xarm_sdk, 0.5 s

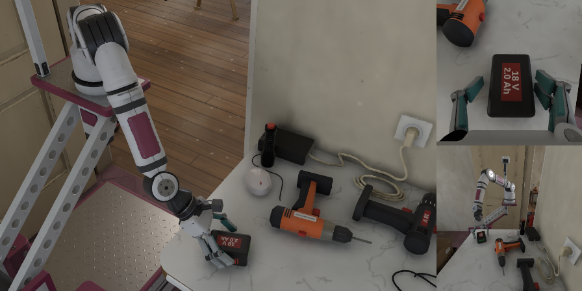R 8 -640 33, 25 -61 -75, -93 -37 0, 96. Camera -591 -995 960, 64 41 -65, 54 -84 0
arm.set_servo_cartesian([7.9, -640.4, 32.6, 179.8, -41.3, -67.9])
arm.set_gripper_position(680)

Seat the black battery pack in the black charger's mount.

arm.set_servo_cartesian([7.5, -640.2, 32.4, 179.8, -41.3, -67.9])
arm.set_gripper_position(396)
